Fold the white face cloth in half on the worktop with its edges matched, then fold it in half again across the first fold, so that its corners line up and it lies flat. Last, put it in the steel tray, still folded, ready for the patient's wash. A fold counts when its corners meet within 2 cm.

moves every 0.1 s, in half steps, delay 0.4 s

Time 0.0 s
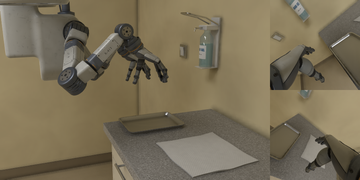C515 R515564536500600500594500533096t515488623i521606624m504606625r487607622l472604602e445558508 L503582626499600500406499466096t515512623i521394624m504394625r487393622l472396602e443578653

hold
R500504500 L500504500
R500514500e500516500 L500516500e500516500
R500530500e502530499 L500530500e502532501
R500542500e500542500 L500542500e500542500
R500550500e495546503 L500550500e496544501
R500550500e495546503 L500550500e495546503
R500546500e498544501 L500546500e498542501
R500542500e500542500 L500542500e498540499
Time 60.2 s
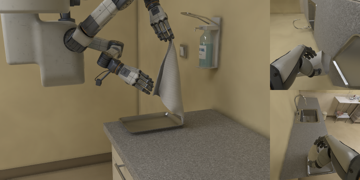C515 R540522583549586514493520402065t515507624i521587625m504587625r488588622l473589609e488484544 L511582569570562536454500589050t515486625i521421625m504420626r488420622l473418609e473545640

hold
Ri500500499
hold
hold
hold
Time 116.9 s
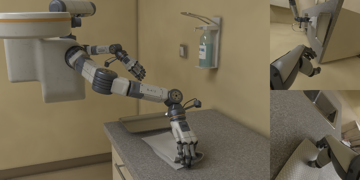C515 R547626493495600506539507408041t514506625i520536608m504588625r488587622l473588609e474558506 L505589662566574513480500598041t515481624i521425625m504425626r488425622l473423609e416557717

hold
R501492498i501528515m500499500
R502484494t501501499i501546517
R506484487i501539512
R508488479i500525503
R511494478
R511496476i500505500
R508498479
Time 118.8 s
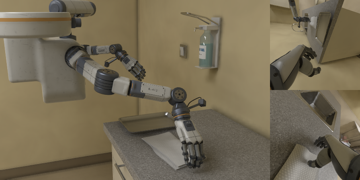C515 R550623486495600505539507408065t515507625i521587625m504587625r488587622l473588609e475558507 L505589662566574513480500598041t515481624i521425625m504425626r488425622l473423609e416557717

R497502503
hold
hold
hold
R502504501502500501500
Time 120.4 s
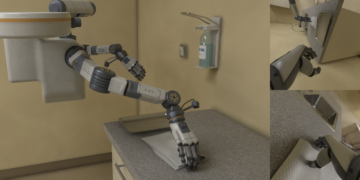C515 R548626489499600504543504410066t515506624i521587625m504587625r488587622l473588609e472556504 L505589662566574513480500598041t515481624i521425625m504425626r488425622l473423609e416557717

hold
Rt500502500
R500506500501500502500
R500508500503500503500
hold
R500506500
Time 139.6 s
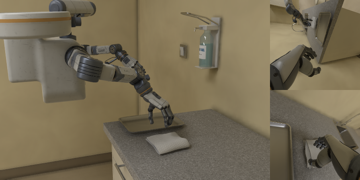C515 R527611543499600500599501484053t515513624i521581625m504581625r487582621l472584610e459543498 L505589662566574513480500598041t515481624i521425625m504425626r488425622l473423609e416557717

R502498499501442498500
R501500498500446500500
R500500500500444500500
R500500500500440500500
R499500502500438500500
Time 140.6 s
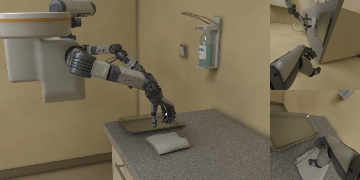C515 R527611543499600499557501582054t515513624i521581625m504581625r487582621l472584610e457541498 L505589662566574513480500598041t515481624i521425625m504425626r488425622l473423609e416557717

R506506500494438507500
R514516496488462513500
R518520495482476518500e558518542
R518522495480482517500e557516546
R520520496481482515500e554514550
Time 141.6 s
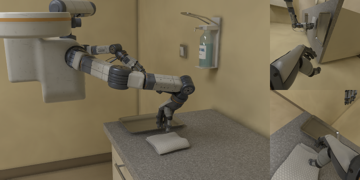C515 R531617541486598483460510591054t515513624i521581625m504581625r487582621l472584610e487556515 L505589662566574514480500598041t515481624i521425625m504425626r488425622l473423609e416557717

R488504507492488491500
R473510513486476483500
R464514514485472481500
R465518512487474480500
R473516507491478483500
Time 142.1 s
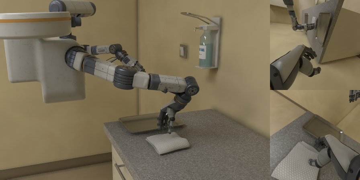C515 R531618541487596475453516587054t515513624i521581625m504581625r487582621l472584610e491557519 L505589662566574513480500598041t515481624i521425625m504425626r488425622l473423609e416558717

R478512498494484486500
R486508490497492491500
R493504483
R493502481
R491500483
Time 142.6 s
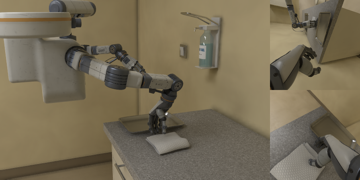C515 R524622543510593464440535572054t515513624i521581625m504581625r487582621l472584610e483555512 L505589662566574513480500598041t515481624i521425625m504425626r488425622l473423609e416558717

R488500484
R489500486
R495500490
R496500499
R495500509
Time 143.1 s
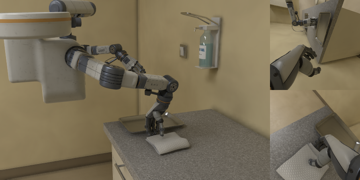C515 R522623538512592463440536571054t515513624i521581625m504581625r487582621l472584610e480554509 L505589662566574513480500598041t515481624i521425625m504425626r488425622l473423609e416558717

R495500517
R499498523
R507494525
R523492521502510507500
R537492515503520511500
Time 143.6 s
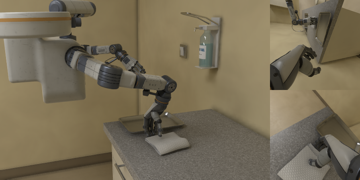C515 R520623539512592463440536571054t515513624i521581625m504581625r487582621l472584610e479554508 L505589662566574513480500598041t515481624i521425625m504425626r488425622l473423609e416558717

R545494509504524516500
R543496502504524516500
R527498500502514509500
R508500500499504502500
hold
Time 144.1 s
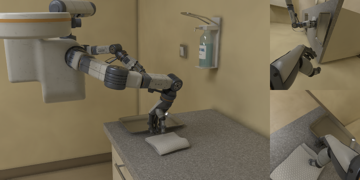C515 R527621544500593464446530579054t515513624i521581625m504581625r487582621l472584610e486557515 L505589662566574513480500598041t515481624i521425625m504425626r488425622l473423609e416558717

R500500500500500500500
hold
hold
Rt499496500i500505500m500502500r500499500
Rt497484501
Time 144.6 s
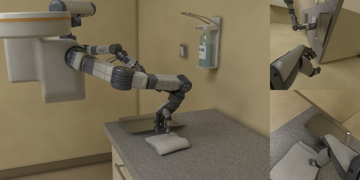C515 R530621544494594465450527582054t515513624i521581625m504581625r487582621l472584610e490558518 L505589662566574513480500598041t515481624i521425625m504425626r488425622l473423609e416558717

Rt497484500
Rt497483498
Rt498489498
hold
hold
hold
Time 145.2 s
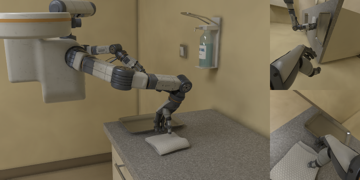C515 R530621544494594465450527582072t512497625i521586625m504583625r487581621l472584610e490558518 L505589662566574513480500598041t515481624i521425625m504425626r488425622l473423609e416558717

hold
R506504493506504508500
R510508486511506514500
R513508485512506516500
R512506487510506516500
R506504493506504508500
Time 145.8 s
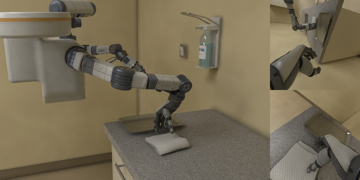C515 R530621544493594466450526583081t511488623i521586625m504583625r487581621l472584610e490558518 L505589662566574513480500598041t515481624i521425625m504425626r488425622l473423609e416558717

hold
R500500500500500500500
hold
hold
hold
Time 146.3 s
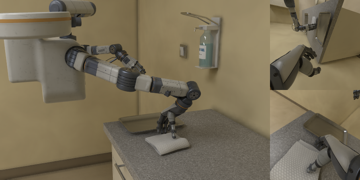C515 R532622541480595475452513587081t511488623i521586625m504583625r487581621l472584610e494561525 L505589662566574513480500598041t515481624i521425625m504425626r488425622l473423609e416558717

R501504498
R502508499
R502510501
R500510500
R500510500
R500510500
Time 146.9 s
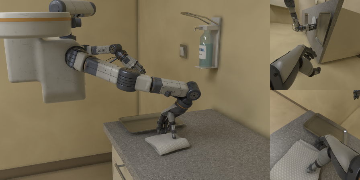C515 R532623541480595475452513587081t511488623i521586625m504583625r487581621l472584610e494561525 L505589662566574513480500598041t515481624i521425625m504425626r488425622l473423609e416558717

R500508500
R501510498r500500501
R501500498r500501502
Rr499502502
Rr499502502
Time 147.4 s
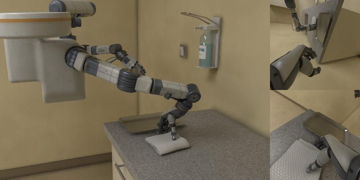C515 R532625541480595475452513587082t511488623i521586625m504583625r488580621l472584610e495562526 L505589662566574513480500598041t515481624i521425625m504425626r488425622l473423609e416558717

Rr498502501
Rr498502500
Rr499503498
R501504498499500502500r499503497
R501504498505500504500r500503497
R501504498r501501499
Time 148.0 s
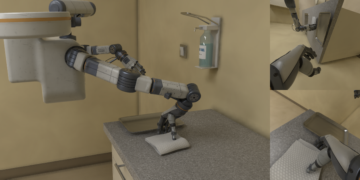C515 R533625541480595475452513587082t511488623i521586625m504583625r487581623l472584610e495562526 L505589662566574513480500598041t515481624i521425625m504425626r488425622l473423609e416558717

R501502498504500501500r501499501
Rr501498502
Rr500498502
hold
R498504499
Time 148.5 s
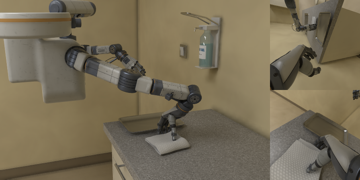C515 R533625541479595478452510587081t511488623i521586625m504583625r487583620l472584610e495563527 L505589662566574513480500598041t515481624i521425625m504425626r488425622l473423609e416558717

R499506498r500499500
R501508498r500499500
Rr500498500
hold
Rr499498500
hold
Rr499488501
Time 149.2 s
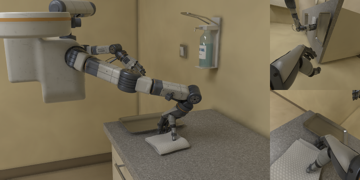C515 R533625541479595478452509587082t512488623i521586625m504583625r488581621l472584610e495563528 L505589662566574513480500598041t515481624i521425625m504425626r488425622l473423609e416558717

Rr499489501
R499506496
hold
Rr500497500
R499506498499500502500r500495500
Rr500494500
Rr500494500
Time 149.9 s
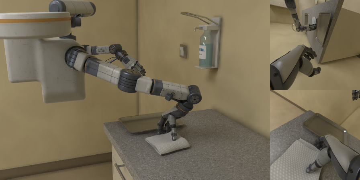C515 R533625541479595478452509587082t512487623i521586625m504583625r487570622l472584610e495563528 L505589662566574513480500598041t515481624i521425625m504425626r488425622l473423609e416558717

Rr500494499
Rr500494499
Rr500494499
Rm499500501
hold
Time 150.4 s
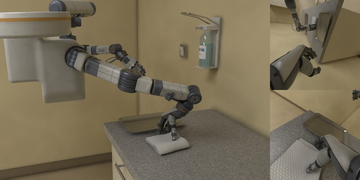C515 R533625541479595478452509587083t512487622i521586625m504583625r487564622l472584610e496563528 L505589662566574513480500598041t515481624i521425625m504425626r488425622l473423609e416558717

Rr501494500
Rr502484492
Rr502484492
Rm500500501r502487492
Rm501500500r502492493
Rr501495494
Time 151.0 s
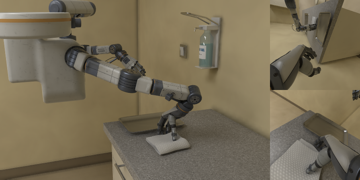C515 R533625541479595478452509587084t512485622i521586625m504583625r487559622l472584610e496563528 L505589662566574513480500598041t515481624i521425625m504425626r488425622l473423609e416558717

Rm501501500r501496494
Rr500497494
Rm500501500
Rm499501500
hold
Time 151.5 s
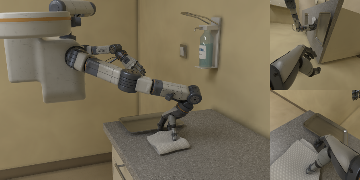C515 R533625541479595478452509587084t512485622i521586625m504583625r490540610l472584610e496563528 L505589662566574513480500598041t515481624i521425625m504425626r488425622l473423609e416558717

Rm498500500
Rm498500501
Ri500494500m499495501
Ri501488501m500490502
R501506498m500491503
Ri500490501m500491503
Ri500488500m500491502
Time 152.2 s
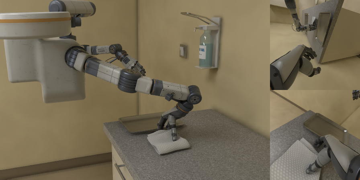C515 R533625541479595478452509587084t512485622i521586625m503583625r490538604l472584610e496563528 L505589662566574513480500598041t515481624i521425625m504425626r488425622l473423609e416558717

Ri499488499m500489500
hold
Rm500495500
Rm500495500
Rm500495500
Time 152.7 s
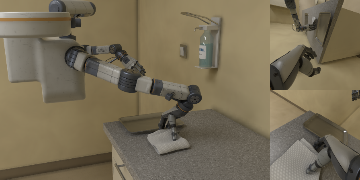C515 R533625541479595479452509587068t512485622i521567626m504570628r490538604l472584610e496563528 L505589662566574513480500598041t515481624i521425625m504425626r488425622l473423609e416558717

Rm500494500
Rm500495500
Rm500496499
R499506498500500500500
R496504499497498491500
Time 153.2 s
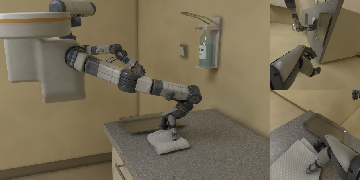C515 R533625541479595478452509587060t512486622i521562625m504560628r490537604l472584610e496563528 L505589662566574513480500598041t515481624i521425625m504425626r488425622l473423609e416558717

R494504500494498477500
R492502500493498473500
R492500500493496473500
R495500503497498482500
hold
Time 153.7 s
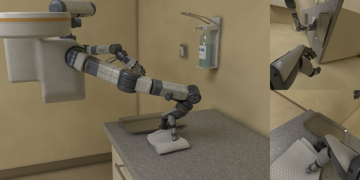C515 R533626541482595476452513587057t512486622i521562625m504555627r490537604l472584610e494562525 L505589662566574513480500598041t515481624i521425625m504425626r488425622l473423609e416558717

hold
hold
Rt501505501
Rt503519502
Rt504521502
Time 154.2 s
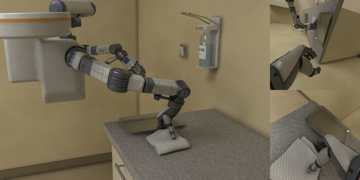C515 R532626541501596471454526585056t511487622i521562625m504555627r490537604l472584610e487559515 L505589662566574513480500598041t515481624i521425625m504425626r488425622l473423609e416558717

Rt503521500
R500500500t502514500
hold
hold
hold
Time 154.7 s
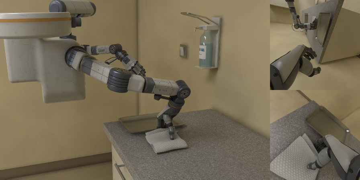C515 R532626541500596472454525585042t513501624i521562625m504555627r490538604l472584610e487559516 L505589662566574513480500598041t515481624i521425625m504425626r488425622l473423609e416558717

hold
R499500498
R499498498
R501498498
hold
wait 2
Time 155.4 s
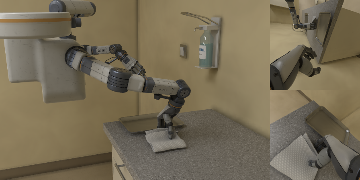C515 R532625541501596471454526585036t514508624i521562625m504555627r490538604l472584610e487559515 L505589662566574513480500598041t515481624i521425625m504425626r488425622l473423609e416558717

Rt503523500i500488498m501494497
Rt502524501m500496497
Rt502525499i500489497
Rt503528497m500499498
hold
hold
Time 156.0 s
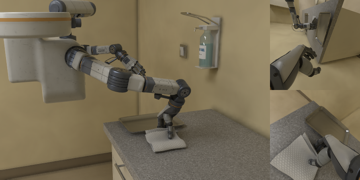C515 R532625541501596471454526585025t515514626i521557625m504553625r490538604l472584610e487559515 L505589662566574513480500598041t515481624i521425625m504425626r488425622l473423609e416558717

hold
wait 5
R498508501492498493500
R495512503483498487500
R495508503488498490500
R498502499t502524496
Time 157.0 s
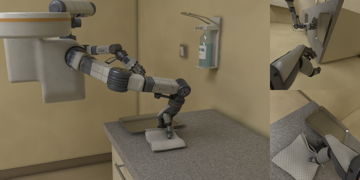C515 R532624541501596471454526585023t516518627i521557625m504554624r490539605l472584610e487559515 L505589662566574513480500598041t515481624i521425625m504425626r488425622l473423609e416558717

hold
hold
hold
Rt503526494
hold
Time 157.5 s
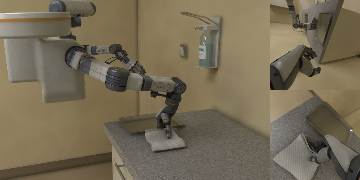C515 R532625541508592463455537581020t516520627i521557625m504554624r490539605l472584610e485558514 L505589662566574513480500598041t515481624i521425625m504425626r488425622l473423609e416558717

hold
Rt502525495
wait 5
R499496504499502502500
R496486505
R495482511502502501500
R493480515504504499500
R495480517504506499500
R495480517504506501500
R495482515504506501500
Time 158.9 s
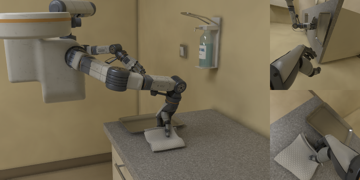C515 R532622541508592462455537581015t518525627i521557625m504554624r489539605l472584610e485557513 L505589662566574513480500598041t515481624i521425625m504425626r488425622l473423609e416558717

R496484513
R497488510502504501500
hold
R500500500
hold
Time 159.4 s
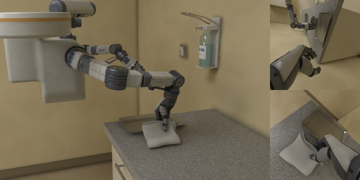C515 R530618546506593465459534584012t518528627i521557625m504553624r489539605l472584610e484556513 L505589662566574513480500598041t515481624i521425625m504425626r488425622l473423609e416558717

Rl500495500
Rl499483501
Rl499483501
Rl501485499
hold
Rl501496499
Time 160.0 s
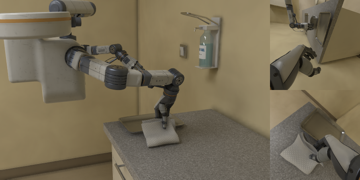C515 R530616547505594466460533585012t518528627i521557625m504553624r489539605l472582610e484556512 L505589662566574513480500598041t515481624i521425625m504425626r488425622l473423609e416558717

hold
hold
hold
hold
R497494518497500497500
R493488538495502494500
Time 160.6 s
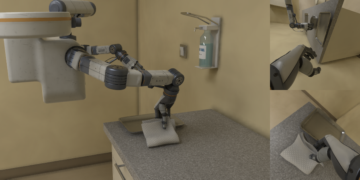C515 R530616547505594466460533585012t518528627i521557625m504553624r489539605l472561609e484556513 L505589662566574513480500598041t515481624i521425625m504425626r488425622l473423609e416558717

R491484550496502493500
R492482554494502492500
R491484558494502492500
R489486559494502492500e520496518
R489490559498504493500e521496521
R489496559499504496500
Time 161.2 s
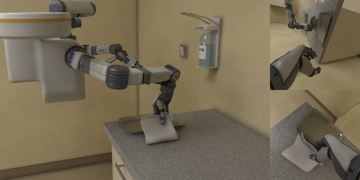C515 R528613556509592462462539584012t518528627i521557625m504553624r489539605l472561609e486556514 L505589662566574513480500598041t515481624i521425625m504425626r488425622l473423609e416558717

R487502559501504496500
R487504559
R487508559501502496500
R487512557501504496500
R486518554504502499500
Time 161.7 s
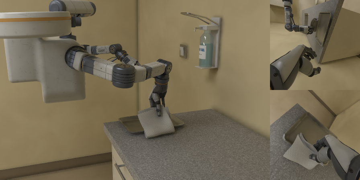C515 R525611571513590459467543584012t518528627i521557625m504553624r489539605l472561609e490556519 L505589662566574513480500598041t515481624i521425625m504425626r488425622l473423609e416557717

R485524552506500502500
R486528548506500502500
R489530545508502502500
R489528538508502502500
R489522528
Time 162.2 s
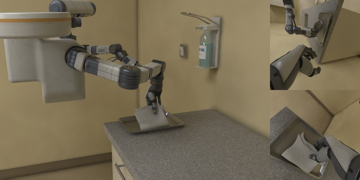C515 R521616588514591462469541586012t518528627i521557625m504553624r489539605l472561609e496560528 L505589662566574513480500598041t515481624i521425625m504425626r488425622l473423609e416558717

R493514517
R498506506502500501500
Ri499491497
hold
R501502498
